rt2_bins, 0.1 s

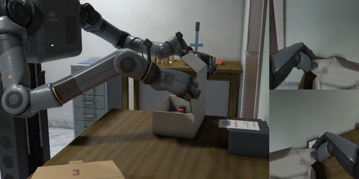R 654 -101 972, 26 78 -57, 95 -32 0, 0, tips 16 40 122, 24 53 124, 6 56 124, -13 41 59. L 636 229 974, 33 -75 -57, -92 -40 0, 0, tips 16 -40 123, 24 -53 124, 6 -55 126, -13 -41 59. Base. Camera 870 -1020 1192, -39 89 -22, 92 40 -1

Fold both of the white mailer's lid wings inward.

0 125 128 128 128 128 115 255 128 128 128 128 128 128 128 128 128 128 128 128 125 127 128 129 128 139 254 128 128 128 128 128 128 128 128 128 128 128 128 128 128 128
